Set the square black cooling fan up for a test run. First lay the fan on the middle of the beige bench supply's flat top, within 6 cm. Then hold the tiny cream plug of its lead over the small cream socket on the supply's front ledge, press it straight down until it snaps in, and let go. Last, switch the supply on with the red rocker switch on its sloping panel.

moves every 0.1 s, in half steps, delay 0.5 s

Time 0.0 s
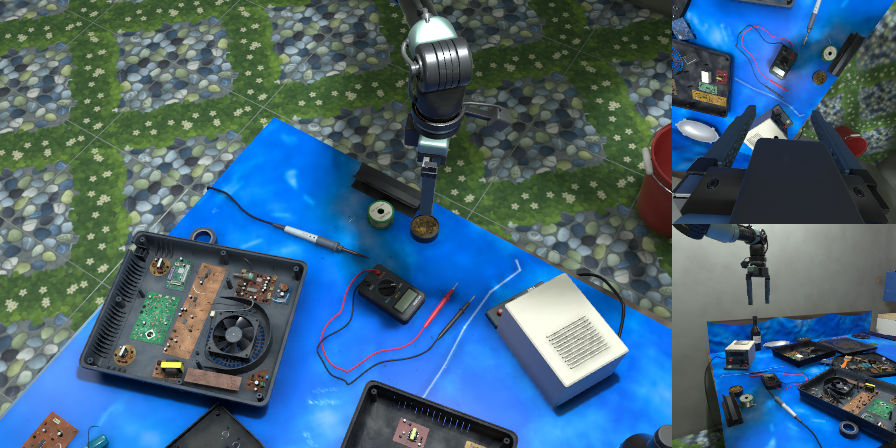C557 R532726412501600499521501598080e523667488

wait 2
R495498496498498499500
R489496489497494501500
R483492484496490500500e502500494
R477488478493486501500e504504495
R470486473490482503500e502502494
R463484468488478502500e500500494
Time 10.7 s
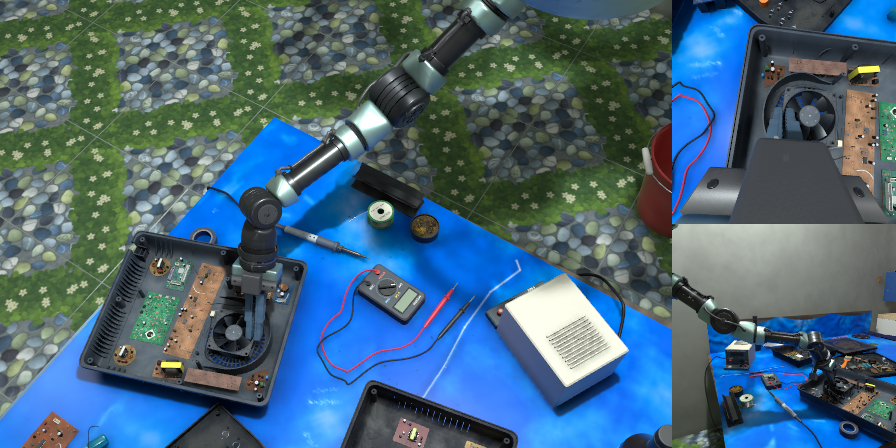C557 R456805389488582444402500521004e524736467

R501468498e501460498
R500482500e500464496
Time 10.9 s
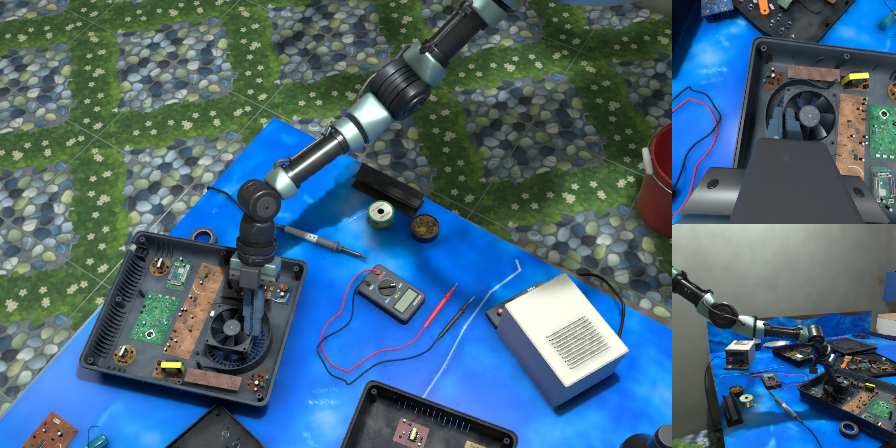C557 R456800389488582444402500521004e524731467

hold
hold
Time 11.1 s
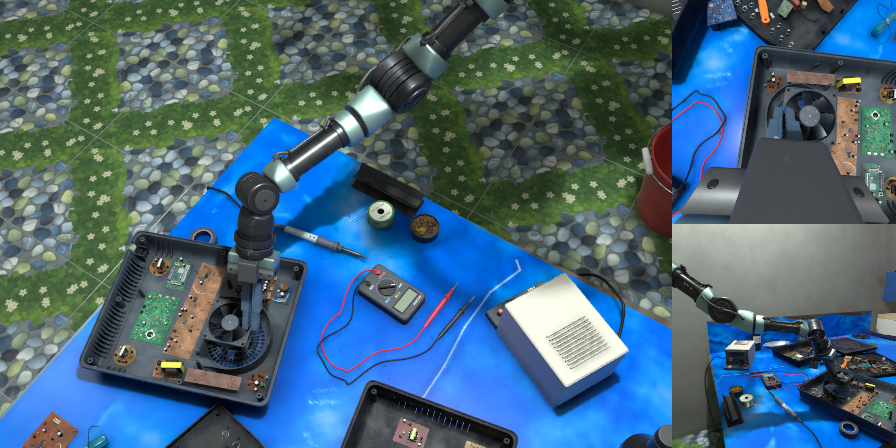C557 R456795389488582444402500521004e524727467

hold
hold
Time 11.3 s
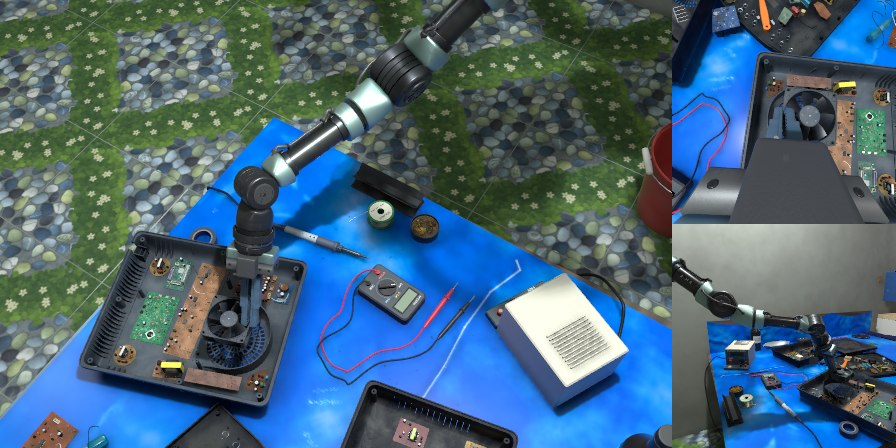C557 R456791389488582444402500521004e524723467

R500486500
R502470501
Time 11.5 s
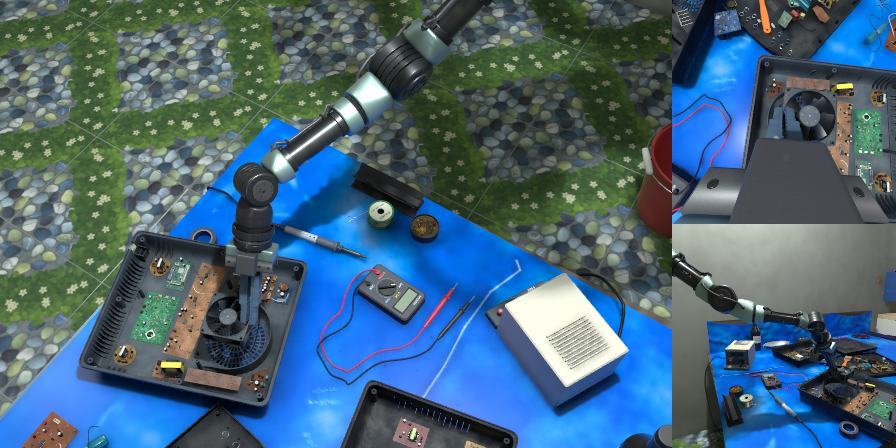C557 R456790389488582444402500521004e524718467

R502446501
R503422499500498500500
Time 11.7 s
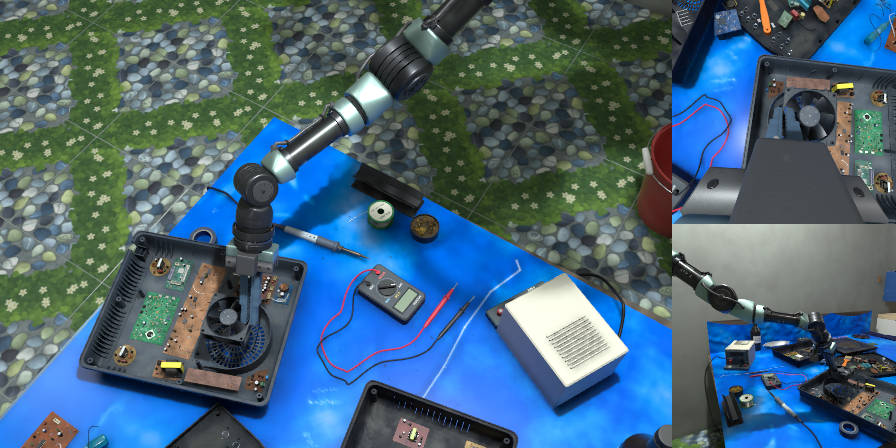C557 R456790389488582444402500521004e524718467

R505402498
R507388499497498501500
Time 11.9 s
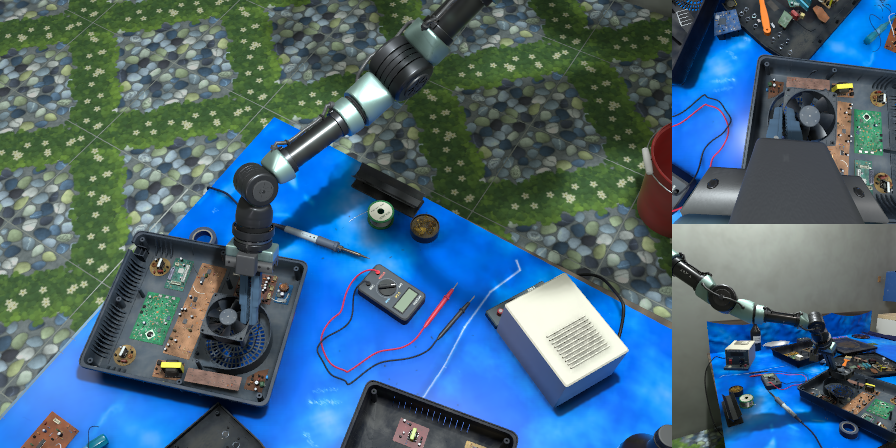C557 R456789389488582444402500521004e524718467

R510384496
R515388495500498500500
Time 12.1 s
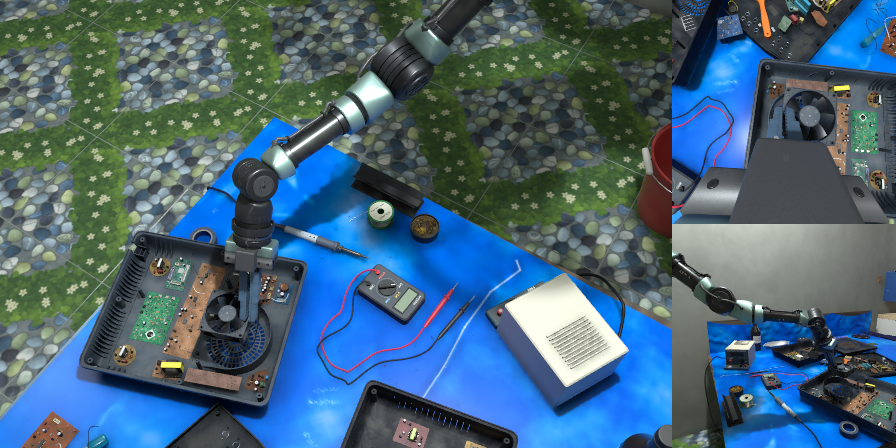C557 R457785389488582444402500521004e524720468

R529394492500498500500
R546404488
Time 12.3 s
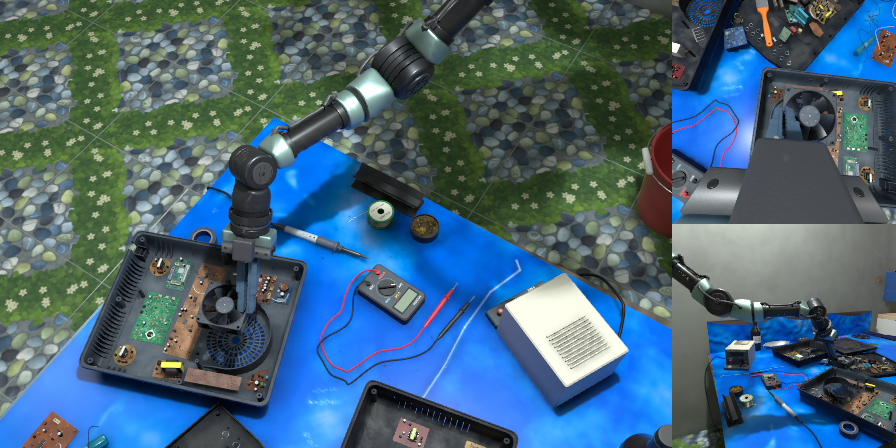C557 R457775389488582444402500521004e525721470

R565422483
R582440479
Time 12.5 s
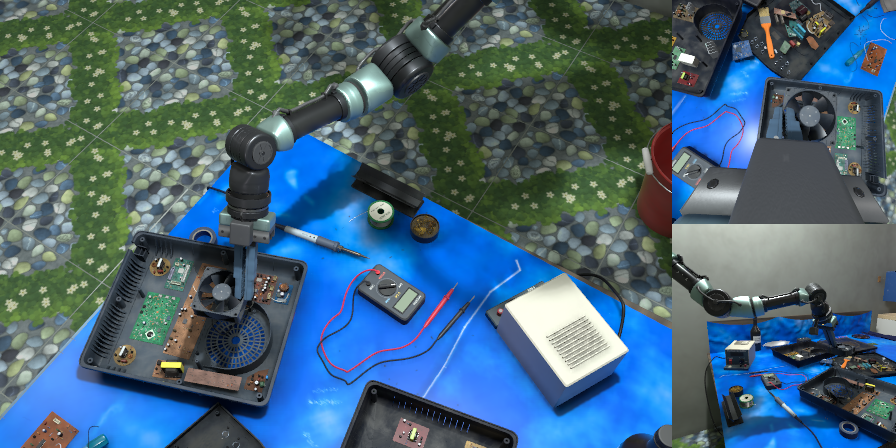C557 R458763389488581443402500520004e524722471

R596464476
R603482475500502500500
